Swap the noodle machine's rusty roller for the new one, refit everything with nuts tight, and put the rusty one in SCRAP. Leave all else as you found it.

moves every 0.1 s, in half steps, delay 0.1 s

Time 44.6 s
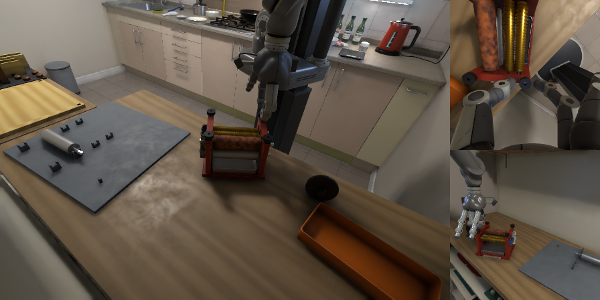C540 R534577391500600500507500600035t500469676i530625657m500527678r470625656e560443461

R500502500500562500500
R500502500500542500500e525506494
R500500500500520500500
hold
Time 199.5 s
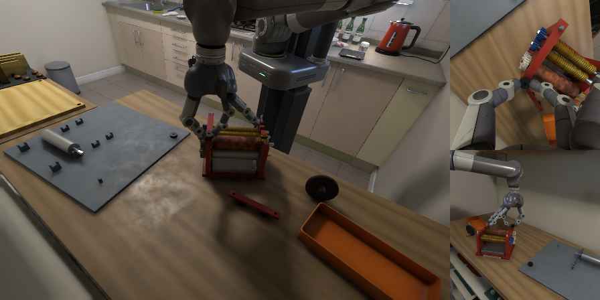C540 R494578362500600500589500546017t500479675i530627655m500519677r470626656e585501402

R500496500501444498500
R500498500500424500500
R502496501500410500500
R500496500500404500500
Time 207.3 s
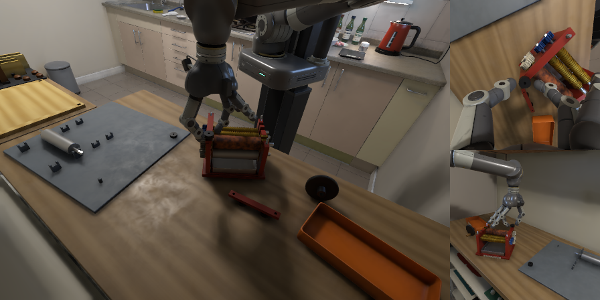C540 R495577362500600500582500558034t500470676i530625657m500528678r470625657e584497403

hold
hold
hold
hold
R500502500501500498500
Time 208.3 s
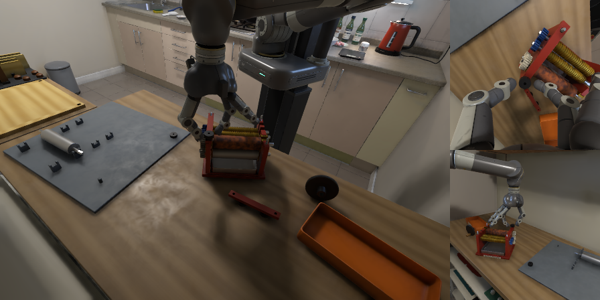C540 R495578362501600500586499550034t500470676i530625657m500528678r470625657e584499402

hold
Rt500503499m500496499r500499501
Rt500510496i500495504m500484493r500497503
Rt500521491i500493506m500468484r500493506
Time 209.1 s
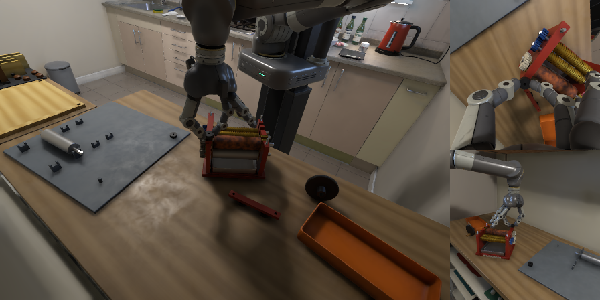C540 R494578362500600500586499550017t500479675i530617663m500519677r470617664e584499402

Ri500492505r500495504
Ri500508494r500506495
Ri500514489r500506495
Ri500515488r500509493
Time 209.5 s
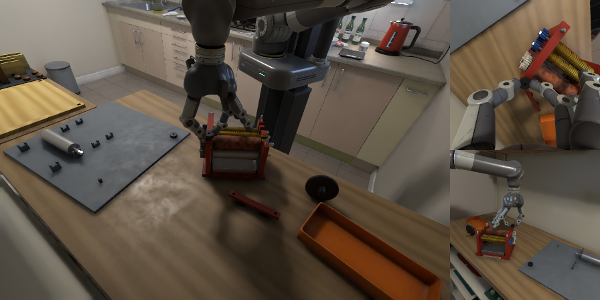C540 R494578362500600500586499550017t500479675i530610669m500519677r470608670e584499402

Ri500510492r500514489
Rr500513489
hold
hold
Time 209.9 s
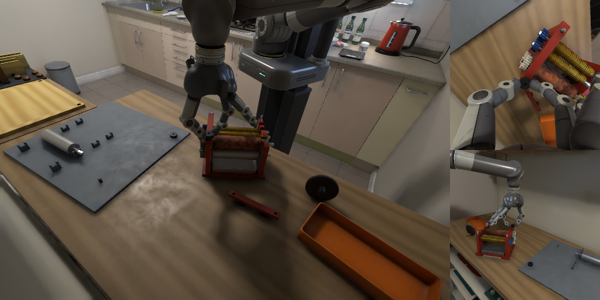C540 R494578362500600500586499550017t500479675i530626656m500519677r470624658e584499402

hold
hold
hold
R500498500500484500500
R500498500500466500500
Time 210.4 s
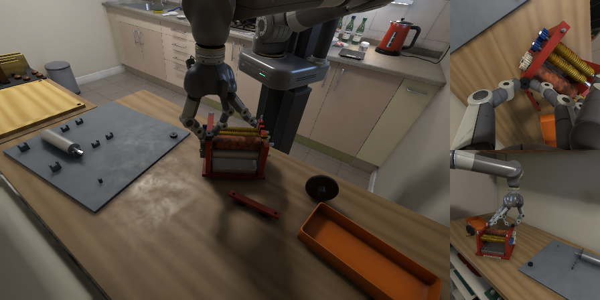C540 R494578362500600500586499550017t500479675i530626655m500519677r470621660e584499402

R500498500500444500500
R500498500500424500500
R500498500498412499500e482452520
R501498503500406500500
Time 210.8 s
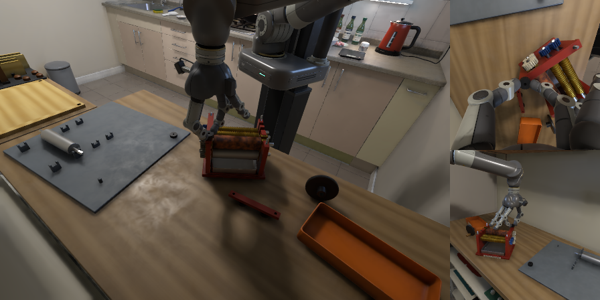C540 R494578362500600500558499581017t500479675i530626655m500519677r470621660e581491405

R502498501500402500500
R500498500500400500500
R499498502500402500500
R500498500500402500500
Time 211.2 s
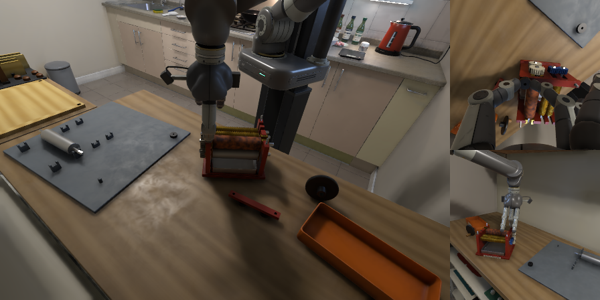C540 R494578362500600500487500599017t500479675i530626655m500519677r470621660e575480411

R500498500500402500500
R499498502498402499500e466462526
R499498502500402500500
R500498500500404500500
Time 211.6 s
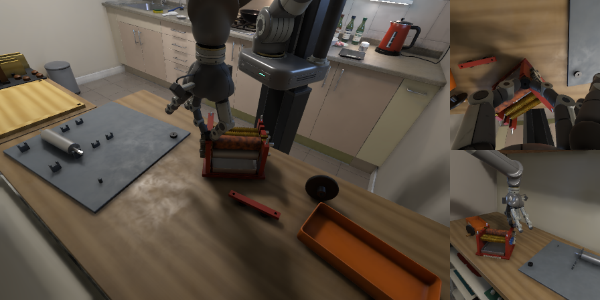C540 R494578362500600500421500562016t500479675i530626655m500519677r470621660e567470417

R500498500500402500500
R500498500500402500500
R500498500500402500500
R500498500498402499500e468482521
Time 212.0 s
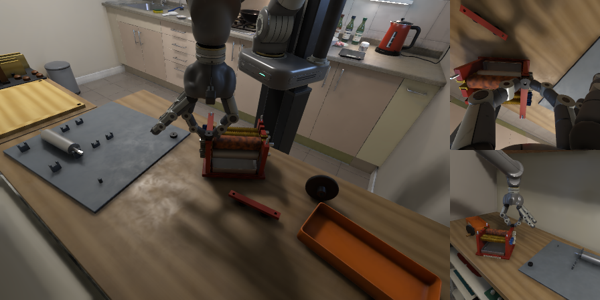C540 R494578362500600501400500490016t500479675i530626655m500519677r470621660e558463422

R500498500498402499500
R500498500500402500500
R500498500500402500500
R500498500500402500500
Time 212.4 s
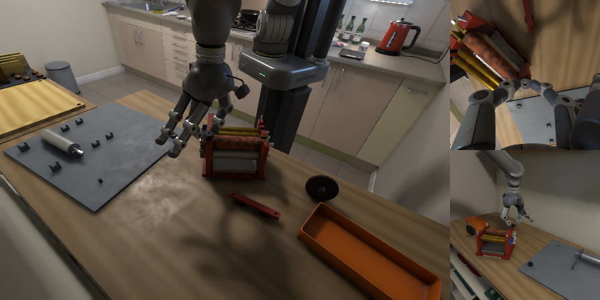C540 R494578362500600500436500424016t500479675i530626655m500519677r470621660e551459427

R500500500500402500500e474490512
R500498500500402500500
R500498500500402500500
R500500500500402500500
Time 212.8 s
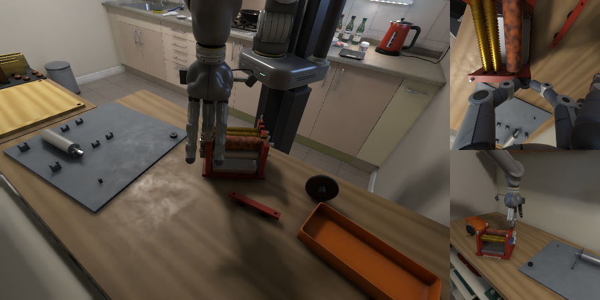C540 R494578362500600500507500400016t500479675i530626655m500519677r470621660e544457430

R500498500500402500500e477496511
R500498500501404498500
R500500500501410498500
R500498500498418499500
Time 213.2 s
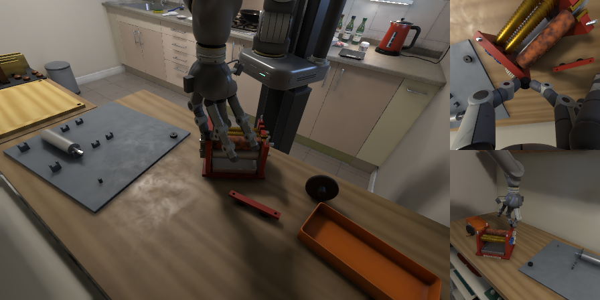C540 R494578362500600501574501433016t500479675i530626655m500519677r470621660e538456433

R500498500498438499500
R500500500500460500500
R500500500500480500500e503500499
R500498500500494500500
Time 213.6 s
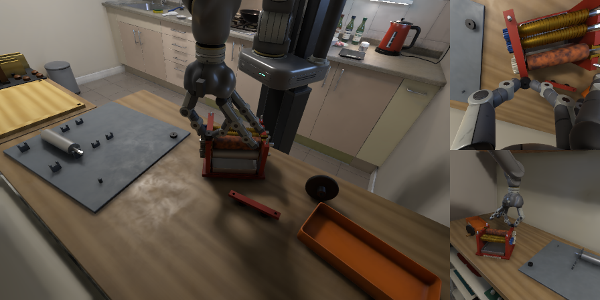C540 R494578362500600500597500476016t500479675i530626655m500519677r470621660e534455435

hold
hold
Rt500514495m500479491r500503497
Rt500499500m500499500r500501500
Rt500498500m500501500
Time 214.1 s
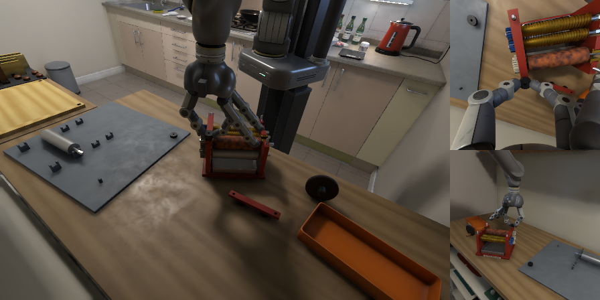C540 R494578362500600500598500478017t500479675i530626655m500519677r470620661e535455435

Rt500498500m500502500r500501499
Rt500497500m500503500r500499501
Rt500495500m500505500r500501500
Rt500494500i500499501m500505500r500502498
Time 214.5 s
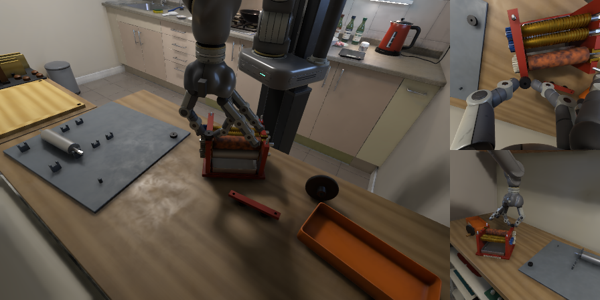C540 R494577362500600500598500478023t500476675i530626655m500522678r470621660e535455435

Rr500503497
hold
Ri500499501r500505496
R502500501500508500500
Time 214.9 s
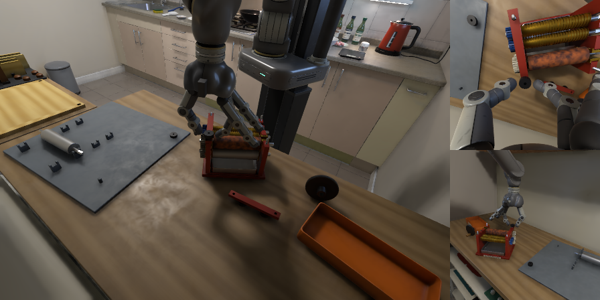C540 R494577362500600500598500478033t500471675i530626656m500527678r470620661e535455435

R502500501500522500500
R500500500500544500500
R500498500500566500500
R500498500500582500500
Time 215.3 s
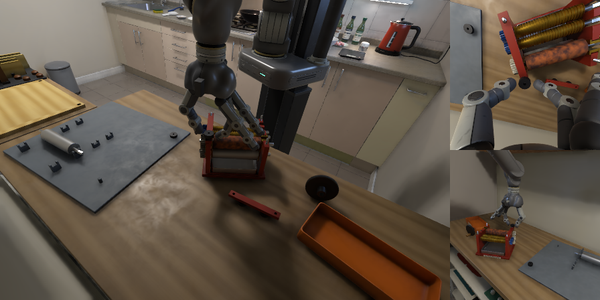C540 R495577362500600500592500461034t500470675i530625657m500527678r470624657e536455434

R499500502500592500500
R499500502500596500500e526506486
R500500500500596500500
R501500498500596500500
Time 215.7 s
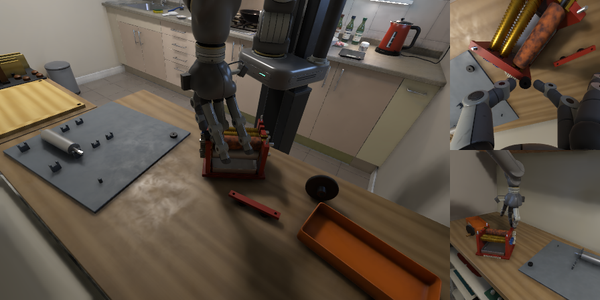C540 R494577362500600500545500411034t500470675i530625657m500527678r470625657e541456432

R500500500500598500500
R499500502500598500500e529510485
R501500503500598500500
R502500501500596500500
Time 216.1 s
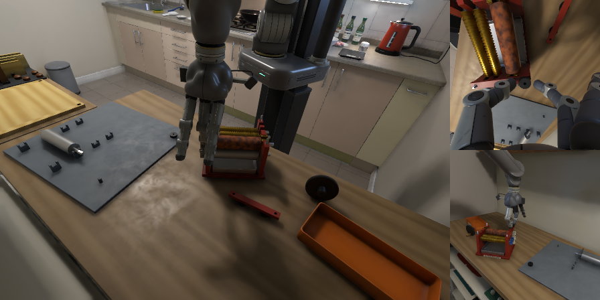C540 R494577362500600500471500404034t500470675i530625657m500527678r470625657e547458429

R500500500500596500500
R498500499500598500500e536516479
R500500500500598500500
R500500500502596501500
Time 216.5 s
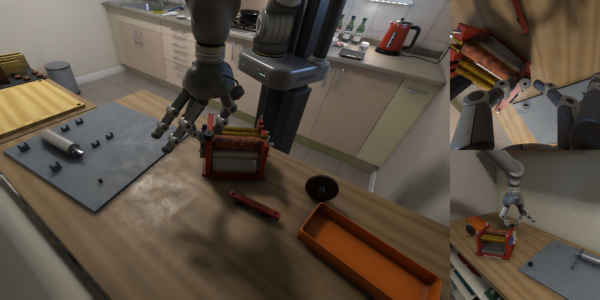C540 R494577362500600500413500451034t500470675i530625657m500527678r470625657e554460425

R499500502500596500500
R500500500500598500500e539526476
R500500500500598500500
R501500498500596500500
